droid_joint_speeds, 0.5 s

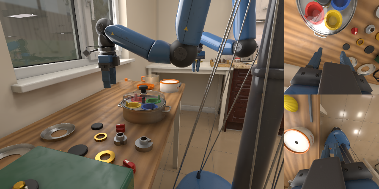R joints 25 -19 129 0 -110 28, 289 -312 147, 0 0 -100, -80 -60 0, 17. L joints 17 2 112 0 -114 -167, 420 321 163, 0 1 -100, -50 87 0, 60. Torso joints 837. Base. Camera -119 745 322, 61 -73 -30, -77 -64 -3

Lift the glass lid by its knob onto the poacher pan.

done
